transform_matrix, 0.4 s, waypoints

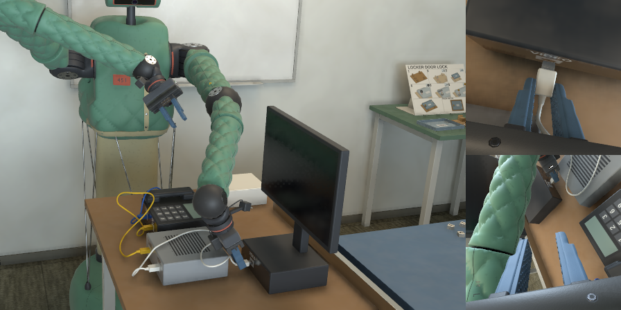R 733 73 343, 69 38 -62, -14 -76 -63, 29. L 1074 189 39, -5 44 -90, 99 11 0, 19. Base. Camera 2467 -237 828, -91 26 -32, 25 97 5
right matrix: 0.710 -0.144 0.690 0.733 -0.524 -0.762 0.381 0.073 0.471 -0.632 -0.616 0.343; gripper: 0.029
left matrix: -0.097 0.994 -0.049 1.074 0.891 0.109 0.440 0.189 0.443 -0.001 -0.896 0.039; gripper: 0.019
base: 0.000 0.000 0.000

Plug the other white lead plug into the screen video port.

right matrix: 0.710 -0.144 0.690 0.733 -0.524 -0.762 0.381 0.072 0.471 -0.632 -0.616 0.343
left matrix: -0.097 0.994 -0.049 1.074 0.891 0.109 0.440 0.197 0.443 -0.001 -0.897 0.039; gripper: 0.000
base: 0.000 0.000 -0.001
